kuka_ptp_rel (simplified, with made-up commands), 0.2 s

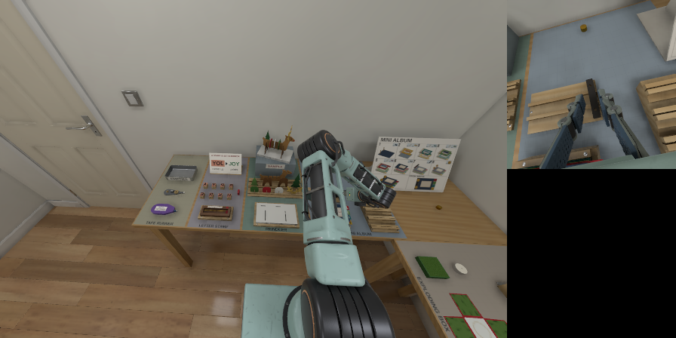R joints 0 77 -55 102 127 67 59, 569 -309 58, 65 2 -76, 3 -100 0, 28. Torso joints 442. Base. Camera 1 139 781, 71 3 -71, 5 -100 0

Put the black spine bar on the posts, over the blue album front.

PTP_REL {A1 0.80, A2 1.43, A3 1.41, A4 -3.04, A5 0.48, A6 -1.48, A7 1.00}
GRIP(28.0)
